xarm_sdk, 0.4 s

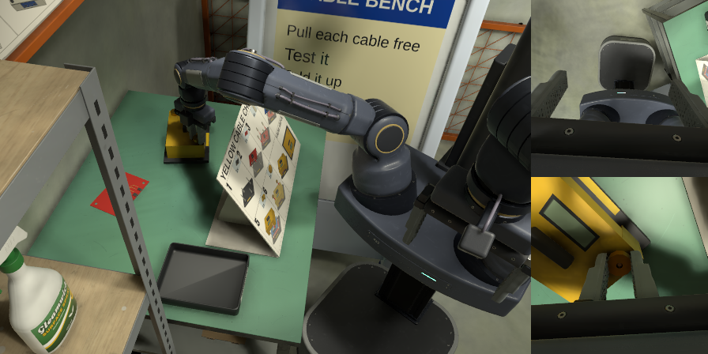R 208 -666 81, 0 -1 -100, -10 99 -1, 23. L 437 90 510, 0 0 -100, 0 -100 0, 110. Base. Camera 828 98 987, -52 -42 -74, -66 75 4
right.set_servo_cartesian([207.8, -665.5, 80.5, -179.7, 0.0, -174.0])
right.set_gripper_position(178)
left.set_servo_cartesian([436.6, 90.4, 510.1, -179.9, 0.1, 0.0])
left.set_gripper_position(850)
base.move(0.0, 0.0, 0.0)

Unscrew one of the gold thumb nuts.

right.set_servo_cartesian([208.3, -664.5, 80.3, -180.3, 0.1, -124.6])
right.set_gripper_position(2)
left.set_servo_cartesian([436.6, 90.2, 510.1, -179.9, 0.1, 0.0])
